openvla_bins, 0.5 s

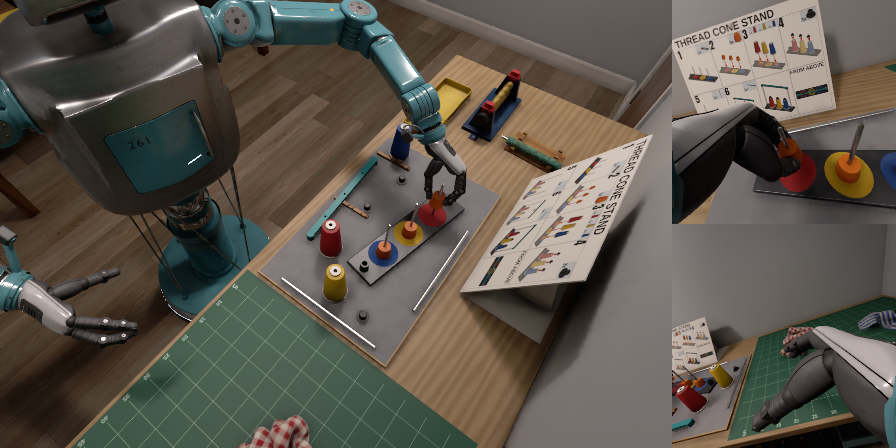R -367 129 689, 75 -8 66, 49 73 -47, 96, tips 15 -12 123, 21 106 124, 4 106 125. L 243 -65 962, -18 82 54, -93 -32 18, 25, tips 15 -28 124, 22 -68 125, 4 -68 125. Base. Camera 860, 1 -55 -84

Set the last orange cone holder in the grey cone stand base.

128 128 128 128 128 128 255 128 128 128 128 128 128 128 128 128 127 146 155 128 128 128 30 126 146 135 129 116 132 127 122 131 128 128 128
